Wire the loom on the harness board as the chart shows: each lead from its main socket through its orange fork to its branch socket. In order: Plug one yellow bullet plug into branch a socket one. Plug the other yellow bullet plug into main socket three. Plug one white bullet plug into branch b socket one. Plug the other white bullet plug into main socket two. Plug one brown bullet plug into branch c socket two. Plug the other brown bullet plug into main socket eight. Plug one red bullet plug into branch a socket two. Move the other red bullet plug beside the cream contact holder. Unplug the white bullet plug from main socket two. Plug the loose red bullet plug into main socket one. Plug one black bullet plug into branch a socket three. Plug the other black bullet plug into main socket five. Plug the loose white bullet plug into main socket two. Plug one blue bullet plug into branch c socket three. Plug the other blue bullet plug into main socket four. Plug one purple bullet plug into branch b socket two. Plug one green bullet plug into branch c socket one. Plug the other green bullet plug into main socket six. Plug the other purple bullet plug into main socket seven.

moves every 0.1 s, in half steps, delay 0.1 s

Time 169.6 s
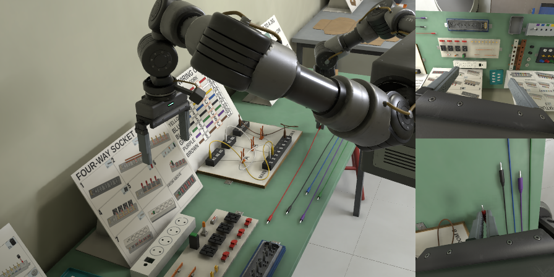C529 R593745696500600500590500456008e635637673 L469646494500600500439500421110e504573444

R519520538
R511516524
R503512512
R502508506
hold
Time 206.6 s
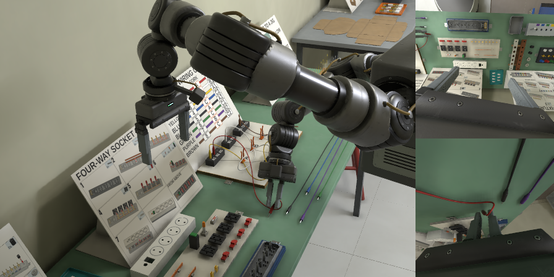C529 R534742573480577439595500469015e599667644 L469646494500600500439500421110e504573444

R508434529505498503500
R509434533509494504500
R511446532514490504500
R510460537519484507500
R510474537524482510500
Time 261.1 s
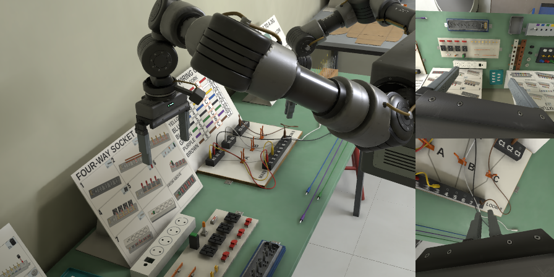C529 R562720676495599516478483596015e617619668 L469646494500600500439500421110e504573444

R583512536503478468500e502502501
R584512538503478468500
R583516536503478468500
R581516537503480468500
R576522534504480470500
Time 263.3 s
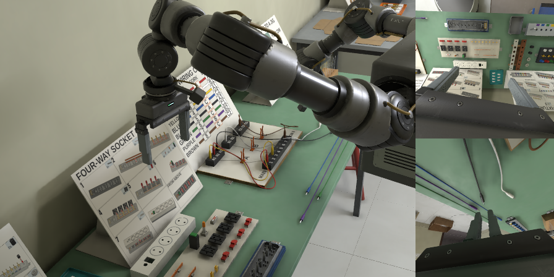C529 R602736694544584531441501581015e610635664 L469646494500600500439500421110e504572444

R507544502512500484500
R509542504509500489500
R507536504
R505528505
R503522503502500499500
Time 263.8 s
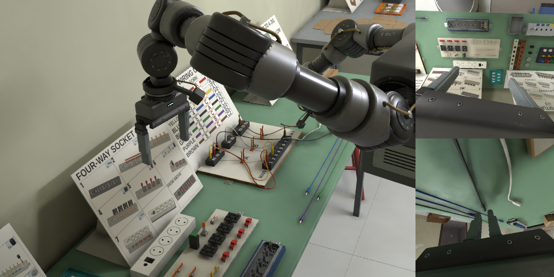C529 R603746695552577537441500581015e603646657 L469646494500600500439500421110e504572444

R502514501e503522497
R500508500e508516500
hold
hold
hold
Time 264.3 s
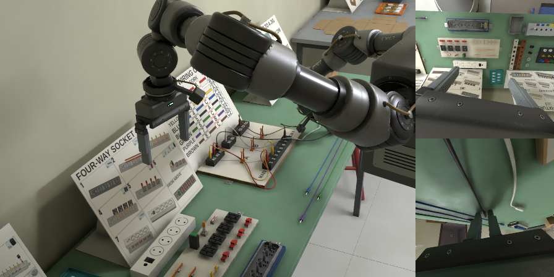C529 R604748695552576538441500581015e604650657 L469646494500600500439500421110e504572444

R500502500498500501485
hold
R500502500500500500500
hold
hold
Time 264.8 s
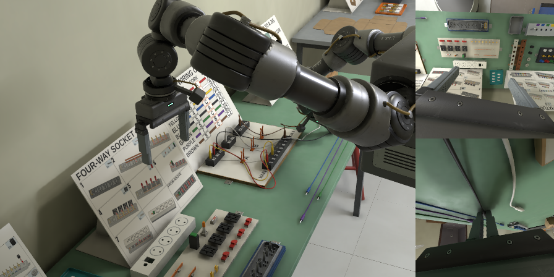C529 R603748695552576538441500581008e604650657 L469646494500600500439500421110e504572444

hold
R502498499
R501490498
R499480496499502502500
R493474490497502505500
R486468481498504509500
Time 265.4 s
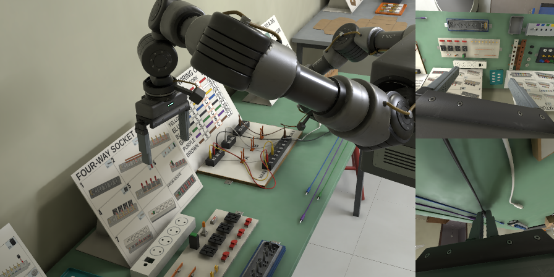C529 R603745694551578537442500581008e605646659 L469646494500600500439500421110e504572444

R481464470497504511500
R474458460495506518500
R467452449494508523500
R460448439491512526500
R453444432490512530500e524436520
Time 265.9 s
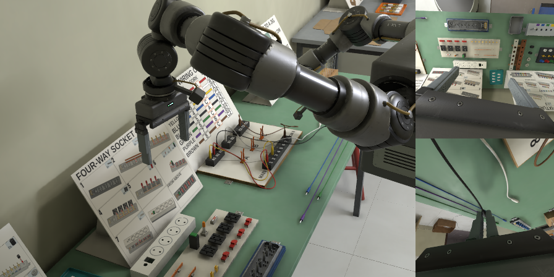C529 R595734683539587531447494585008e612633665 L469646494500600500439500421110e504572444

R452438428490512532500e524430518
R451432425490512532500
R451426425490514532500e526432509
R455424430490514530500e523430506
R455414432490512530500e523430502
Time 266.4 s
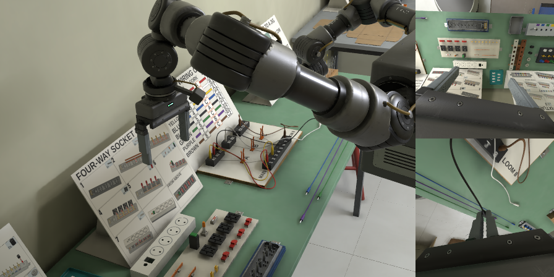C529 R583717664516596521459487590008e618616668 L469646494500600500439500421110e504573444

R456410434490510530500
R458410433492510529500
R458412433491512527500
R455418430490512530500
R452422426490512532500
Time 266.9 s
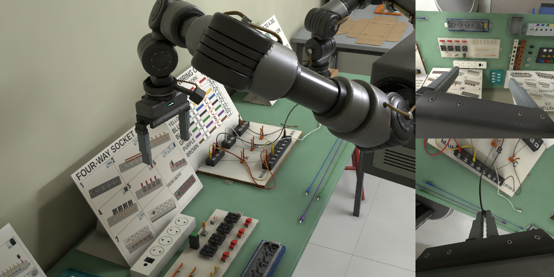C529 R572694647491599513472485595008e624602668 L469646494500600500439500421110e504573444

R452426426490512532500
R451432423489512534500e497464488
R450440419489512534500
R449448415490512536500
R446458414489512534500
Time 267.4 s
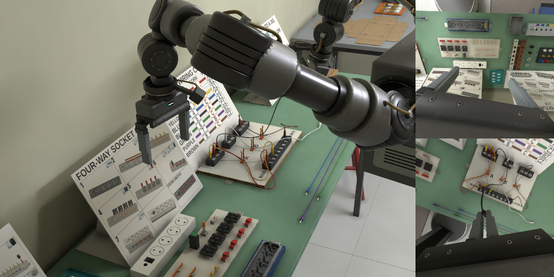C529 R559677626463593508488487598008e622594665 L469646494500600500439500421110e504572444

R443466410491512534500
R442476408491512534500e422486452
R441484404491512534500e410484440
R441492404490512532500e399490425
R444500406492510529500e394496412
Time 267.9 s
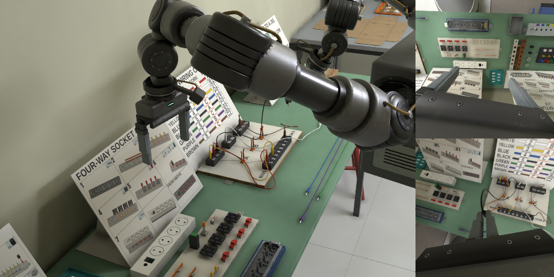C529 R544671603439579506502493600008e601590651 L469646494500600500439500421110e504573444

R449506415493508525500e400500406
R454508428494508523500e415488400
R464506440495506518500e434476400
R472504452496506516500e448484413
R480502466497504511500e466492439
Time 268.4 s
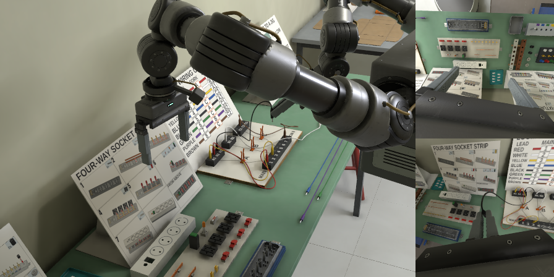C529 R533673585426567507509499600008e581587627 L469646494500600500439500421110e504572444

R488502479e480496460
R493500491e492496479
Re494502493
hold
hold
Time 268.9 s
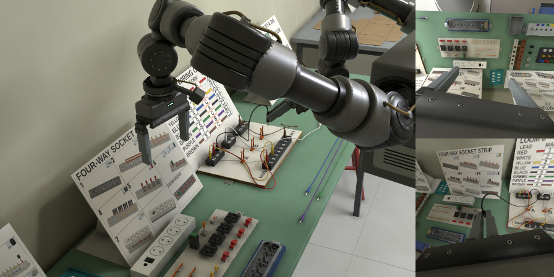C529 R531673582424565507510500600008e578586622 L469646494500600500439500421110e504572444

hold
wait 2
R500506500
R499514498501500502500
R499526496
R496536493
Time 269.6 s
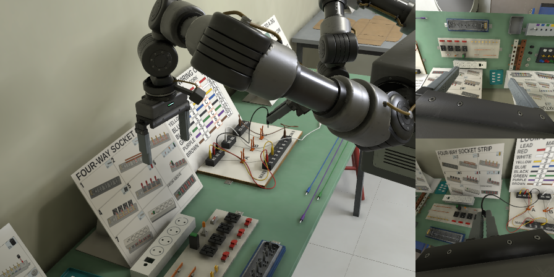C529 R531676581424564507510500600008e577589621 L469646494500600500439500421110e504573444

R495546491
R493552491
R493554491
R495552491
R495550491
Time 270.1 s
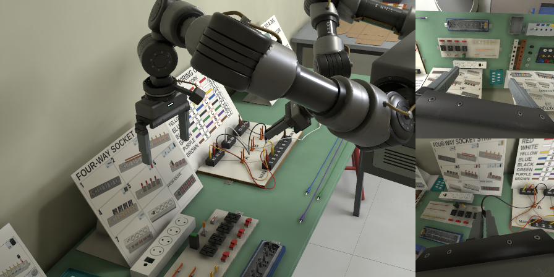C529 R529689579424564508510500600008e571602619 L469646494500600500439500421110e504573444

R495548489
R495544491
R496536493
R497524497
R499514498
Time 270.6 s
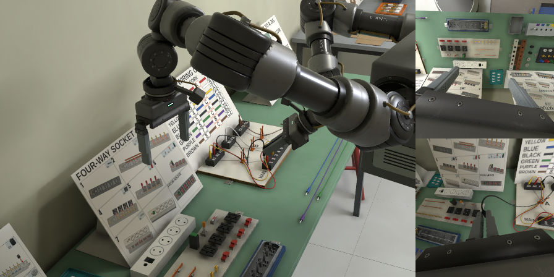C529 R528699577424564508510500600008e569613618 L469646494500600500439500421110e504573444

R501508498
hold
R500500500
hold
hold
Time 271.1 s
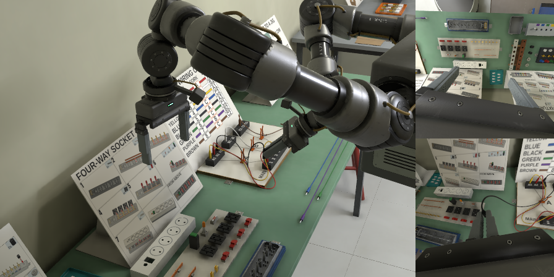C529 R528700577424564508510500600008e568614618 L469646494500600500439500421110e504573444

hold
R491502505500502500500
R479508508500506500500
R465516514500510500500
R450522523500512500500e501518510
R444528537498516501500
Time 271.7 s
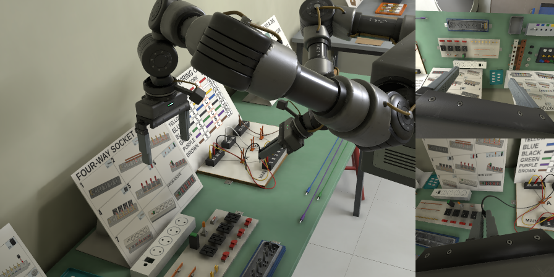C529 R523703579424564512515500599008e569617620 L469646494500600500439500421110e504572444

R446532551498520501500
R457532567500522500500
R473530581500520500500
R496526595500518500500e523506545
R515522604500518500500e532508560
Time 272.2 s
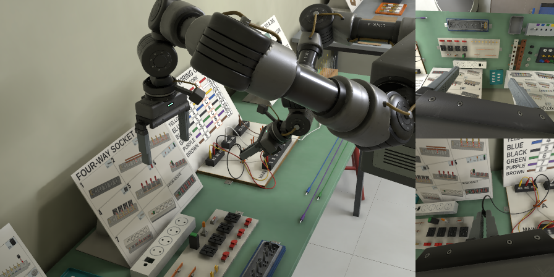C529 R512711595427564524532500595008e572622627 L469646494500600500439500421110e504572444

R530518610500516500500e553520583
R538516610500512500500e574532599
R544512610500508500500e587524602
R549508605499506502500e600522600
R554504601499504502500e612520599
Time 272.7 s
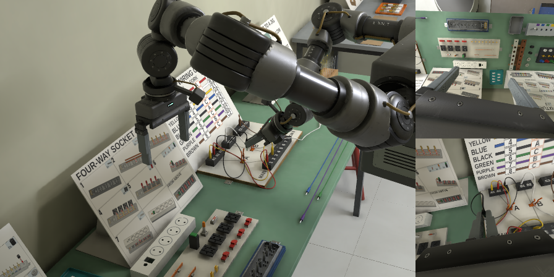C529 R520715623431564533542500591008e591628651 L469646494500600500439500421110e504572444

R559504597e621520588
R562508593e628528578
R565514588e631536564
R565522573e622542548
R561530561e609548531
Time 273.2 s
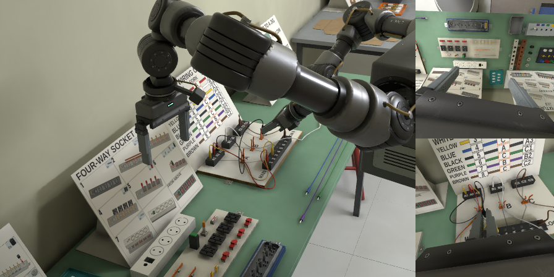C529 R536717647431564533544501590008e623636670 L469646494500600500439500421110e504573444

R552540543e586552517
R539544528e556542507
R525544516
R514540506
R506534500
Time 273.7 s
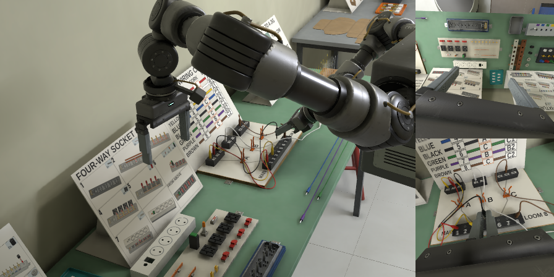C529 R546728656431564533543501590008e636646672 L469646494500600500439500421110e504573444

R502530499e507528494
R502524499e509530493
R500518500e507524494
R500516500e501516496
R500514500e499512496
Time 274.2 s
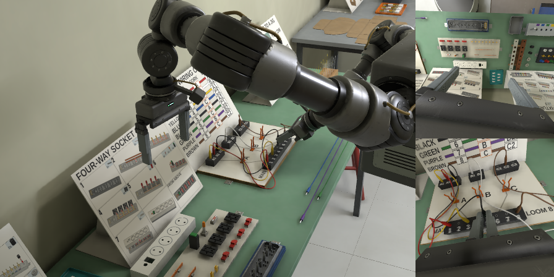C529 R547734656431564533543501590008e637652670 L469646494500600500439500421110e504572444

R500510500
R502510499
R502510499
hold
hold
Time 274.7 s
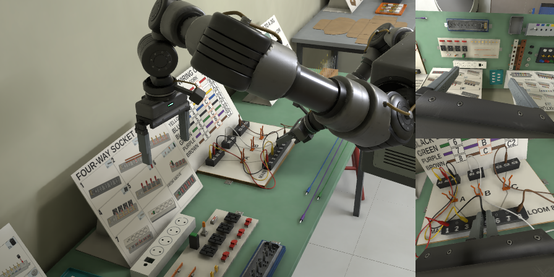C529 R547736656430563533543501590008e637653670 L469646494500600500439500421110e504573444

hold
R502514499
R502520499499500496500
R504520501
R504524501
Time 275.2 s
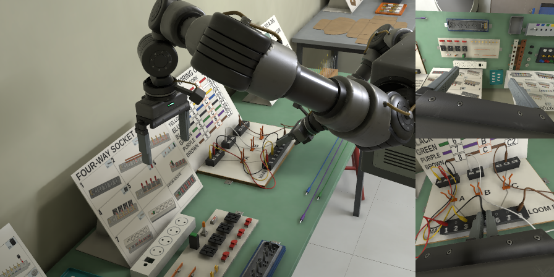C529 R547737656430563534544500590008e636654669 L469646494500600500439500421110e504572444

R504526501
R504526501498500494500
hold
hold
hold
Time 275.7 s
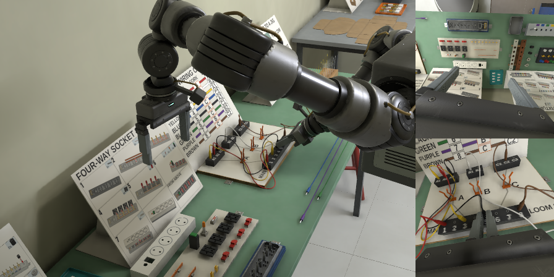C529 R547739656430563534544501590008e636655669 L469646493500600500439500421110e504573444

hold
R504512499
R502502499499498496510
R502502499499498498507
R502500499499500498500
hold
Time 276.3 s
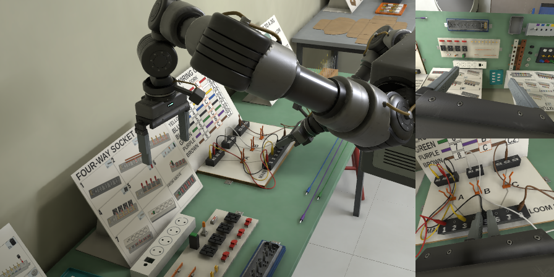C529 R547739656430564533543500590015e636655669 L469646494500600500439500421110e504573444

hold
R503496497
R507492496
R513480494
R519468493
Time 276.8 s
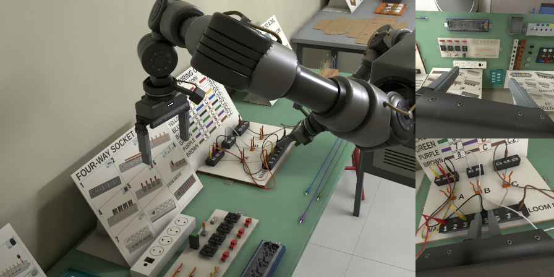C529 R548738655431564533544500590015e638653670 L469646494500600500439500421110e504573444

R523454491500498500500
R527450492501496498500
R529446498502494493500
R528450504504490491500e525446516
R526454511506486486500
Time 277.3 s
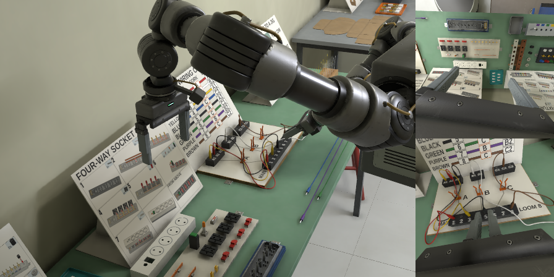C529 R554725654432566532541498591015e645644673 L469646494500600500439500421110e504573444

R525466516507482481500
R524476526510478478500
R526488532512474476500
R524494535511474474500
R524498535511474472500
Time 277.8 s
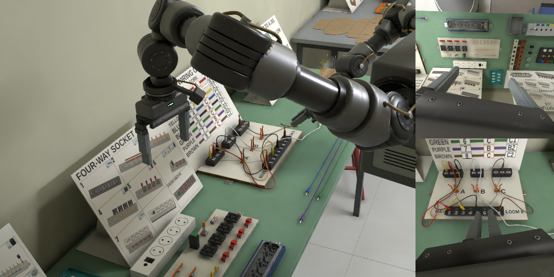C529 R561719660438575526521484596015e649631676 L469646494500600500439500421110e504573444

R524498535511472474500e508474500
R525496537513472473500e509478504
R525496537513474473500e501478502
R525496537513474473500
R524500535511474474500
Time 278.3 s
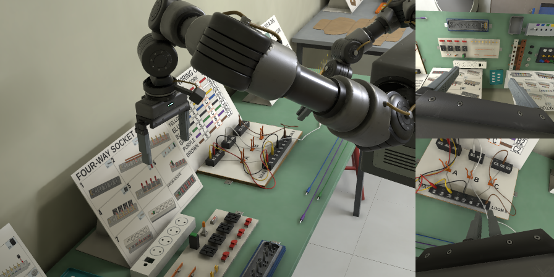C529 R567718669452585521492472596015e650624676 L469646494500600500439500421110e504572444

R525502537511472474500
R525504537511472474500
R525504537513474473500e485496500
R525506537513474473500e485502500
R525506537511474474500e481496499
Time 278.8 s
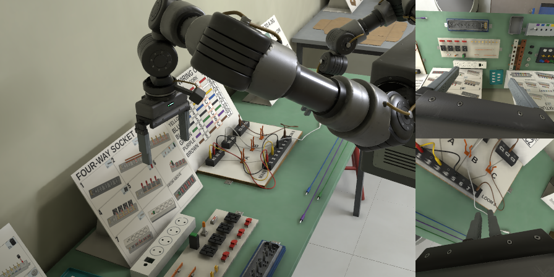C529 R574718678467592521463467587015e648622676 L469646494500600500439500421110e504572444

R523508537511474474500e474488497
R525508537513472473500e474496497
R526506538513472473500e481508499
R526506538511474474500e479504498
R526510540511474474500
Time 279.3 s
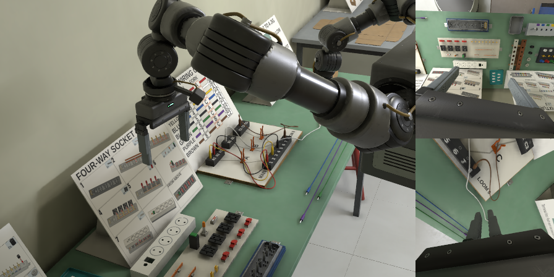C529 R580720688484596525436471571015e642621675 L469646494500600500439500421110e504572444

R526514538513472473500
R524510539514474475500e477512498
R524512539513474473500e478516496
R526514538511474474500e477516498
R526516538511472474500e477510494
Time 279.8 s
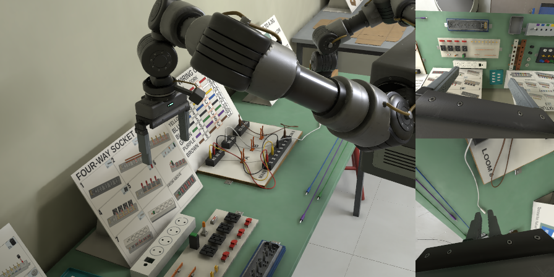C529 R586724698499594533415482550015e636623674 L469646494500600500439500421110e504573444

R523518537512474476500e474508495
R520522534512476478500
R517520529510480483500
R513520523508484485500
R511520518507490488500
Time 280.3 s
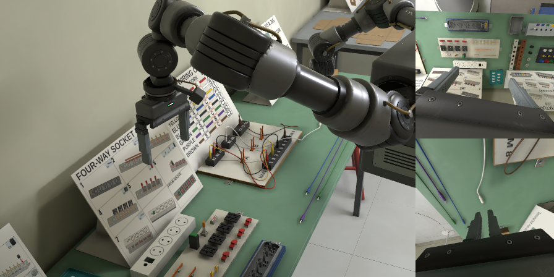C529 R592728707509590542405496530015e631626673 L469646494500600500439500421110e504572444

R508518512504492493500
R506514507
R501510502502498499500
hold
R500502500
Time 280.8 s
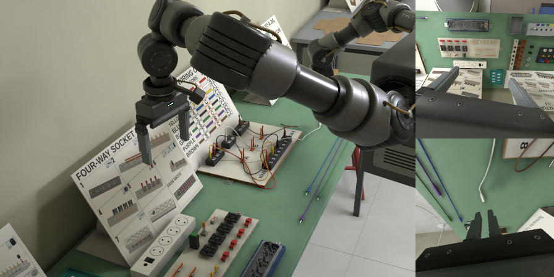C529 R593732709511588546403500525015e629628672 L469646494500600500439500421110e504572444

hold
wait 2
R502504499504500499500
R502512501508500498500
R502524501513498496500
R504532505519498494500
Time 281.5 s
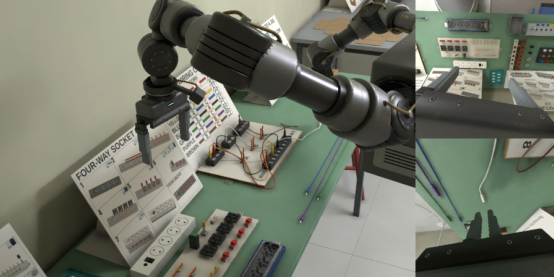C529 R593734709512586549403500525015e627631671 L469646494500600500439500421110e504572444

R506540507521498494500e482552488
R505544509521498494500
R507542509513498496500
R500536508508498500500
R502528506
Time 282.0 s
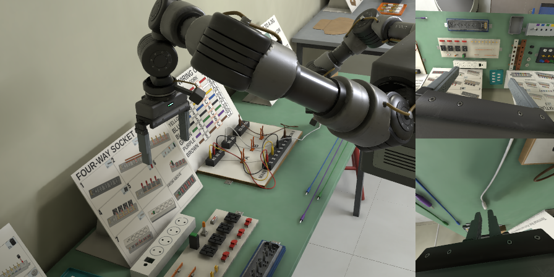C529 R594744711515577561403501523015e622642668 L469646494500600500439500421110e504573444

R501520502
R501512502
R502508499
R502504499
R500502500
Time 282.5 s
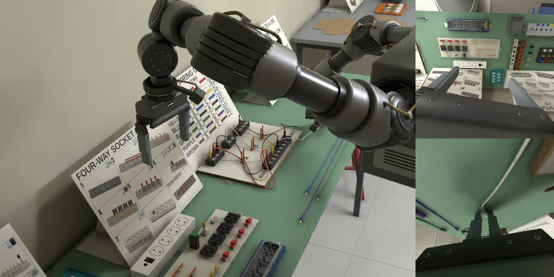C529 R595749712515577563403500523015e621645667 L469646494500600500439500421110e504573444

R500502500500500500485
hold
hold
hold
hold
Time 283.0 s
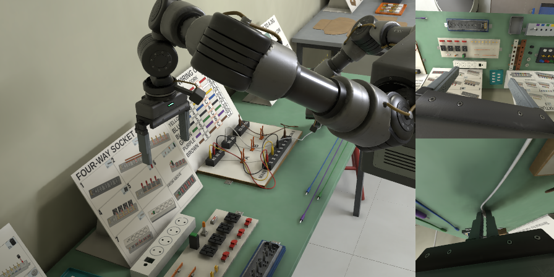C529 R595749712515577563403500523008e621645667 L469646494500600500439500421110e504573444

hold
R500496500
R500490500
R498480499499502502500
R496474493497504503500
R491464484495506505500
R487458477494508508500
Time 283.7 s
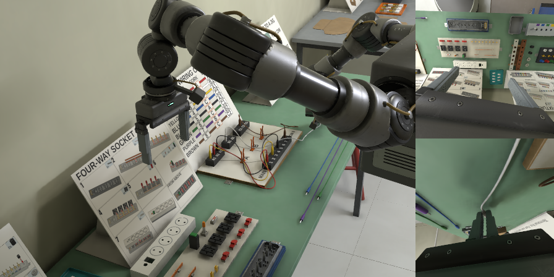C529 R594744711514578561403499524008e623641669 L469646494500600500439500421110e504573444

R480450468491510513500
R476446459488514516500
R469442451485518521500
R465440443482520524500
R463434438482520524500
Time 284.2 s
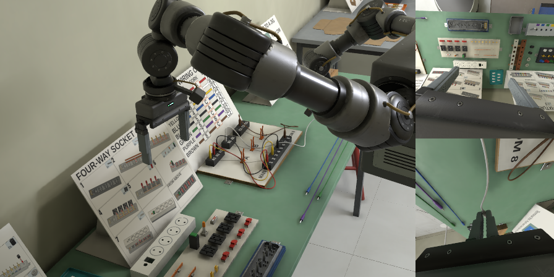C529 R588731701509585552408488536008e627630672 L469646494500600500439500421110e504573444

R463430438480520524500
R461424438481522526500
R463418438481522526500
R463412438481522526500e515432500
R466406439480522524500e512426497
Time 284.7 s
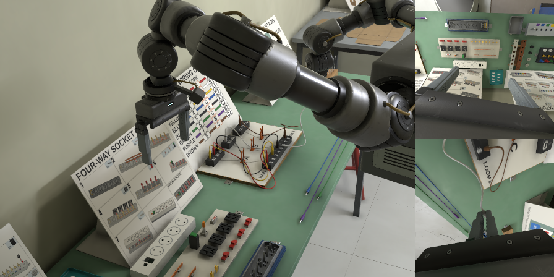C529 R578712685497593537420475555008e633618673 L469646494500600500439500421110e504573444

R464404440482520524500e510422493
R466404439482520524500e517434493
R466408439481520526500e523442493
R466416439481520526500e524458495
R466422439481520526500
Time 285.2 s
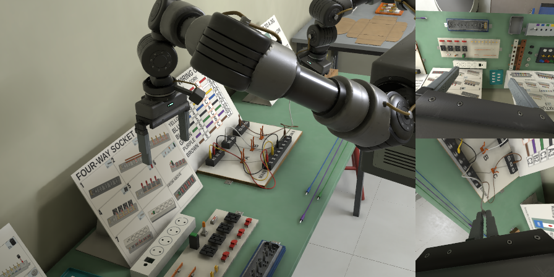C529 R570687669480595523438470573008e638601672 L469646494500600500439500421110e504573444

R466430439480520524500
R463438438481522526500
R463446436481522526500
R464454433479522527500
R464460431479522529500
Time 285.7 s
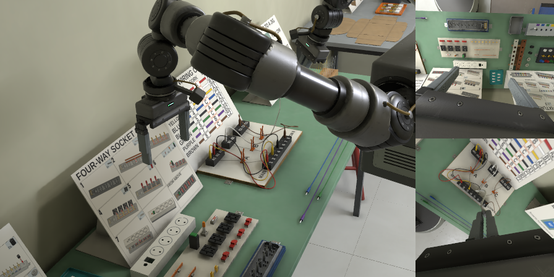C529 R560671653462592513461471588008e640597671 L469646494500600500439500421110e504573444

R463468429479522529500
R460476424479522529500e480496495
R458484418479520527500
R455490415481522528500
R454498411481522528500
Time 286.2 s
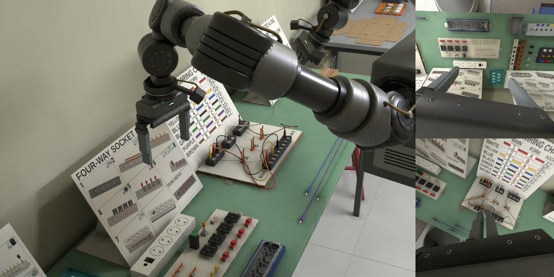C529 R550664634442581507485482597008e633596669 L469646494500600500439500421110e504573444

R454506413481520526500
R460510420482518524500e416502468
R464512427485516521500
R470510440488512516500
R476510453491510513500
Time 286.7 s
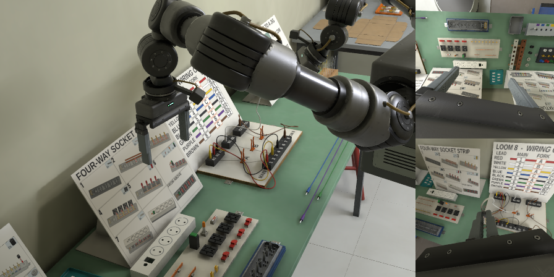C529 R540666613428569506505496600008e612597661 L469646494500600500439500421110e504573444

R484506467495508510500
R490504478496506507500
hold
hold
R502500499
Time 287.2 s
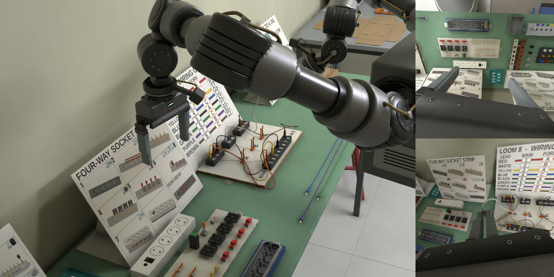C529 R536667607424564508510500599008e604597656 L469646494500600500439500421110e504573444

hold
hold
hold
hold
hold
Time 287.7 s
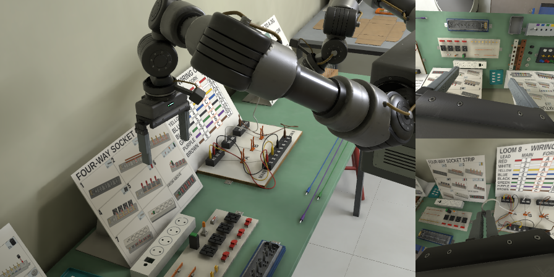C529 R536667606424564508510500599008e604597656 L469646494500600500439500421110e504573444

hold
hold
hold
hold
R501500502
